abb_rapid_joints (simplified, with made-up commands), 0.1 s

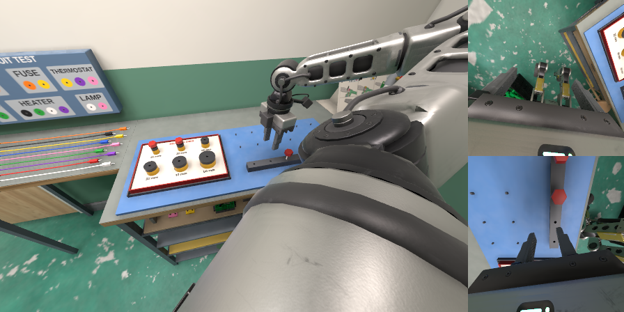R joints 53 118 -69 127 -84 70 -51, 228 -462 870, 0 0 -100, -88 47 0, 41. L joints 116 40 -86 111 116 -102 74, 360 136 1057, 0 0 -100, 0 -100 0, 110. Torso joints 340. Base. Head -53 46. Camera 88 -65 1215, 42 -56 -72, -80 -60 0
T_ROB_R: MoveAbsJ [52.9,117.7,-68.9,126.5,-84.0,70.3,-50.8], v10, fine, tool0;
T_ROB_R: g_MoveTo 40.8;
T_ROB_L: MoveAbsJ [115.5,40.4,-85.8,110.8,116.0,-101.8,73.9], v10, fine, tool0;
T_ROB_L: g_MoveTo 110.0;
Set_torso [340.3];
Set_base [0.0,0.0,0.0];
Set_head [-53.3,45.9];

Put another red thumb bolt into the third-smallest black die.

T_ROB_R: MoveAbsJ [55.2,124.7,-74.9,127.3,-82.9,67.2,-65.2], v300, fine, tool0;
T_ROB_L: MoveAbsJ [115.4,40.4,-85.9,110.9,115.9,-101.7,73.9], v10, fine, tool0;
Set_base [-0.1,0.0,0.0];
Set_head [-53.2,45.8];
